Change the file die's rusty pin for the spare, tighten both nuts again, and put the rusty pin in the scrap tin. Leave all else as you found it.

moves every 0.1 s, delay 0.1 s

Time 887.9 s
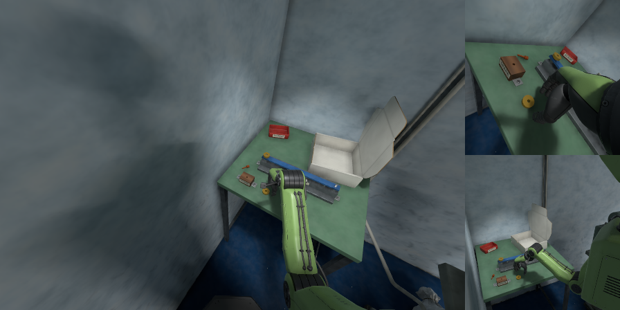C545 R539661357500600500505500600047t515516624i521578625m504578625r488579622e540636264 E501545

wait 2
R491510501500497500500t500505500i500495500m500495500r500495500
R483519503500494500500
R484521502499494500500t500505500i500495500m500495500r500495500
R491515501500497500500t500504500i500495500m500495500r500494500
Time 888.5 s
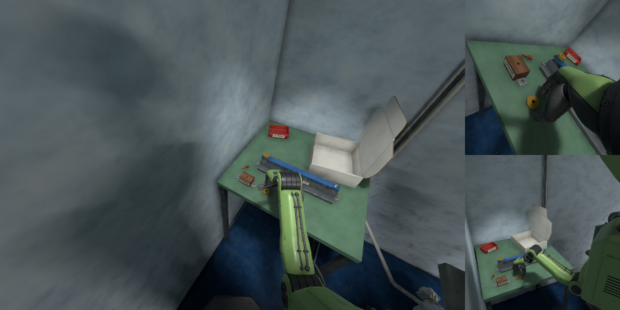C545 R536664358500600500501500600040t515519625i521574626m504574625r488575622e538637264 E501545

R497508500t500504500i500495500m500495500r500494500
Rt500504500i500494500m500495500r500494500
Rt500505500i500494500m500495500r500494500
Rt500505500i500494500m500495500r500494500
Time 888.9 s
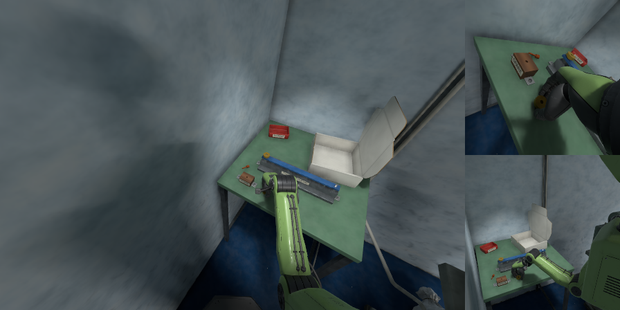C545 R533668358500600500498500600029t515524625i521567626m504568625r488567622e536637263 E501545

Rt500501500i500499500m500495500r500494500
Rm500495500r500494500
Rt501508498i500494498m500499499
Rt501519495i500489497m500498498
